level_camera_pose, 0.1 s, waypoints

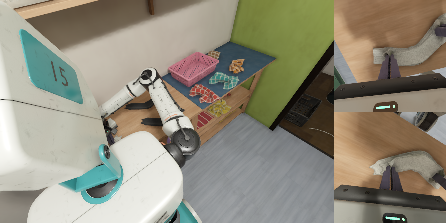R -390 750 436, -9 100 4, -58 -2 -81, 4. L -497 750 300, 0 100 4, 87 -2 50, 4. Base. Camera 773, -7 75 66, 100 9 0
R402688359491600504442498419004 L376688325500600504587498550004 B500500500

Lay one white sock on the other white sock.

R402688359494600503442499419007 L376688325500600502587499550000
